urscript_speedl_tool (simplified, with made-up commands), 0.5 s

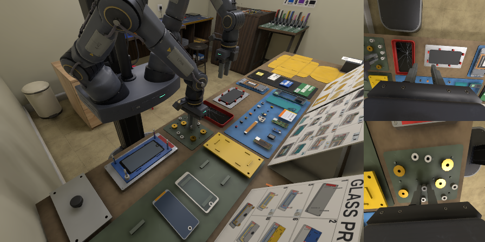R 53 511 565, 0 100 0, -71 0 71, 14. L 201 361 764, 0 100 0, 72 0 69, 35. Base. Camera 533, 1 65 76, 100 -1 0

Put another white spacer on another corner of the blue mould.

right: speedl(in_tool([0.016, -0.002, -0.063, 0.00, 0.00, 0.00]), a=5)
right: rq_move(232)
left: speedl(in_tool([0.000, 0.000, 0.000, 0.00, 0.00, 0.00]), a=5)
left: rq_move(174)
set_base([0.000, 0.000, 0.000])
